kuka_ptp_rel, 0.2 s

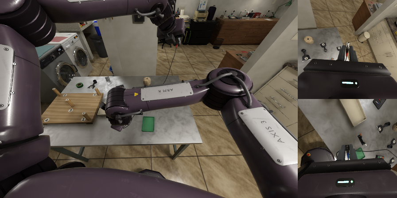R joints 96 -13 -97 96 -71 -22 -62, 372 211 201, 37 29 -88, 92 -23 31, 12. L joints 131 15 -117 73 -42 15 -22, 703 -12 493, 64 -38 -66, -21 -92 33, 12. Torso joints 797. Base. Head 12 49. Camera 134 17 686, 64 13 -75, 20 -98 0

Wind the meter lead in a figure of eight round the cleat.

R: PTP_REL {A1 -1.80, A2 -2.80, A3 -4.06, A4 -1.51, A5 3.78, A6 -1.77, A7 -5.84}
R: GRIP(0.0)
L: PTP_REL {A1 -3.04, A2 -5.55, A3 -0.90, A4 -12.58, A5 1.92, A6 2.16, A7 -2.83}
L: GRIP(0.4)
